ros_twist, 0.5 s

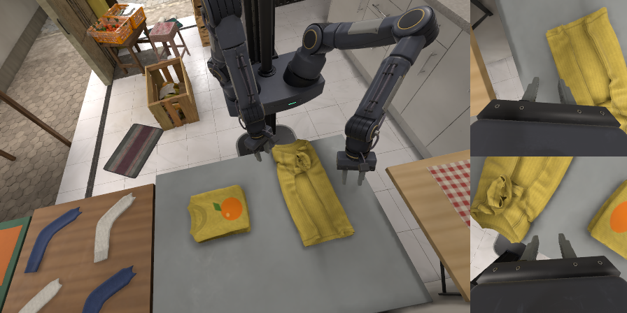R 403 -139 132, 17 9 -98, 58 -81 3, 40. L 602 133 134, 35 0 -94, -39 -91 -14, 39. Base. Camera 866 -241 911, -53 -1 -85, 20 97 -14

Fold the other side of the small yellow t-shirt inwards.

right_twist: {linear: {x: -0.001, y: 0.050, z: -0.003}, angular: {x: 0.04, y: 0.03, z: -0.24}}
right_gripper: {position: 0.040}
left_twist: {linear: {x: -0.001, y: 0.000, z: -0.001}, angular: {x: 0.00, y: 0.00, z: 0.00}}
left_gripper: {position: 0.039}
cmd_vel: {linear: {x: 0.000, y: 0.000}, angular: {z: 0.000}}
